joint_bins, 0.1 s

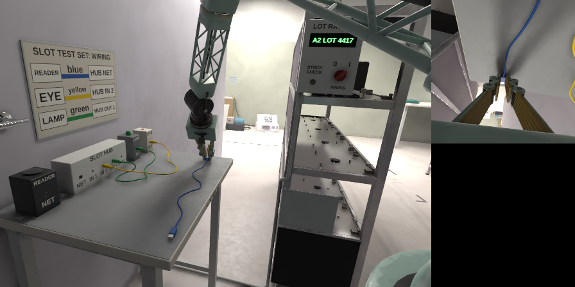R joints 54 59 92 77 -18 -52, 552 -880 29, 6 -59 -80, 99 11 0, 13. Torso joints 189. Base. Camera 234 176 418, 24 -93 -29, -96 -27 4

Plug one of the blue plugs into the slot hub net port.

128 125 131 119 128 135 0 128 128 128 128
